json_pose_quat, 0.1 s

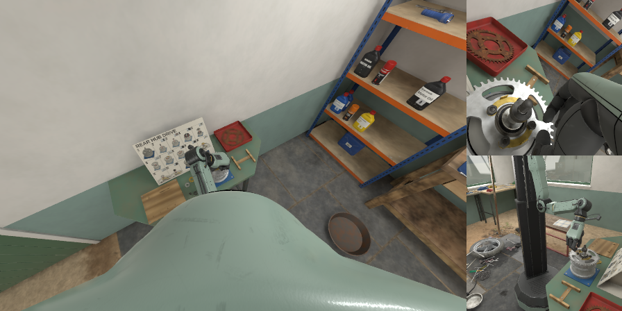R 536 53 167, -4 7 -100, 47 -88 -8, 5, tips 22 39 129, 24 73 131, 8 52 89, -13 49 79. Base. Head -3 58. Camera 100 -4 992, 53 -3 -85, -5 -100 0
{"arm": {"position": [0.536, 0.053, 0.167], "rotation": [0.040, -0.969, -0.245, 0.009], "gripper": 0.005, "thumb": [0.022, 0.039, 0.129], "index": [0.024, 0.073, 0.131], "middle": [0.008, 0.052, 0.089], "ring": [-0.013, 0.049, 0.079]}, "base": [0.000, 0.000, 0.000], "head": [-0.055, 1.013]}

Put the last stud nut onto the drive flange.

{"arm": {"position": [0.511, 0.067, 0.174], "rotation": [0.037, -0.947, -0.320, 0.012], "middle": [0.008, 0.052, 0.090]}}
